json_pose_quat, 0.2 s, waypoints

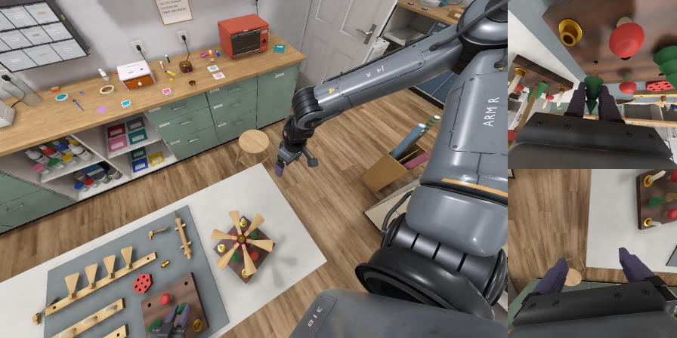R 370 -385 297, 0 0 -100, 0 100 0, 94. L 293 220 111, 43 -43 -79, 71 71 0, 26. Base. Camera 209 -47 862, 37 -35 -86, -69 -72 0
{"right": {"position": [0.370, -0.385, 0.297], "rotation": [0.001, 0.000, 1.000, 0.001], "gripper": 0.094}, "left": {"position": [0.293, 0.220, 0.111], "rotation": [0.297, 0.363, 0.875, -0.125], "gripper": 0.026}, "base": [0.000, 0.000, 0.000]}

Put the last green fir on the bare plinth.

{"left": {"position": [0.292, 0.220, 0.102], "rotation": [0.296, 0.362, 0.875, -0.124], "gripper": 0.001}}
